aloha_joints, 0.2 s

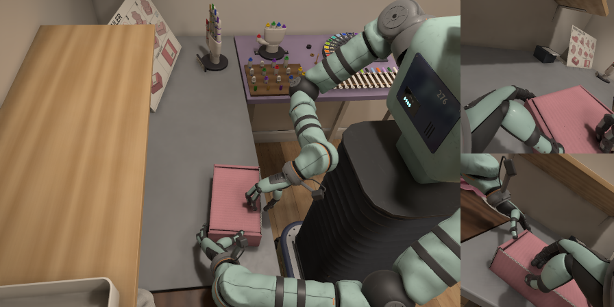R joints 44 16 -68 106 28 -105 127, 422 56 74, 20 24 -95, 98 -13 17, 20, tips 13 26 104, 17 55 105, 4 61 105. L joints 41 27 -25 57 116 -77 25, 528 107 59, -47 -74 -48, -88 39 27, 81, tips 15 9 103, 18 -89 104, 4 -89 105. Torso joints 280. Base. Camera 591 481 837, -11 -62 -77, -99 11 5
[0.715, 0.469, -0.435, 0.994, 2.033, -1.340, 0.444, 1.00, 0.015, 0.009, 0.103, 0.018, -0.089, 0.104, 0.004, -0.089, 0.105, 0.767, 0.276, -1.179, 1.842, 0.486, -1.840, 2.219, 0.24, 0.013, 0.026, 0.104, 0.017, 0.055, 0.105, 0.004, 0.061, 0.105, 0.280, 0.000, 0.000, 0.000]

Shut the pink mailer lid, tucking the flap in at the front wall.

[0.712, 0.464, -0.429, 0.988, 2.031, -1.335, 0.421, 0.88, 0.003, 0.003, 0.102, 0.018, -0.089, 0.104, 0.004, -0.089, 0.105, 0.768, 0.276, -1.181, 1.833, 0.487, -1.831, 2.219, 0.29, 0.013, 0.021, 0.105, 0.017, 0.058, 0.105, 0.003, 0.055, 0.106, 0.280, 0.000, 0.000, 0.000]
